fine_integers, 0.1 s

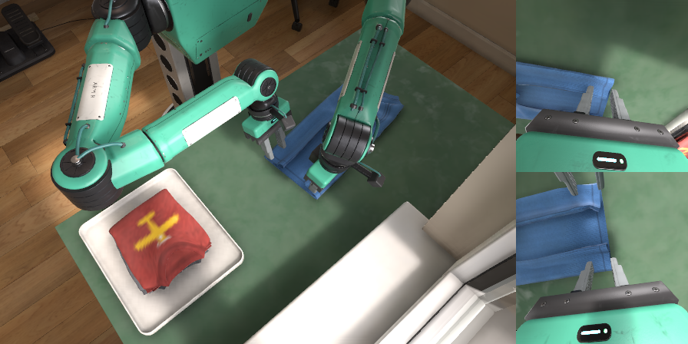R 467 -149 42, 27 2 -96, 5 -100 -1, 33. L 604 -141 43, -17 -1 -99, 5 -100 1, 33. Base. Camera 834 -524 846, -38 32 -87, 69 72 -3
46651,-14893,4151,-31004,-714,-4200,3339,60414,-14112,4319,31190,777,-2612,3258,0,0,0

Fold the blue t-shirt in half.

46736,-14603,3621,-31006,-715,-4195,3339,60288,-13917,3579,31191,777,-2615,3258,0,0,0
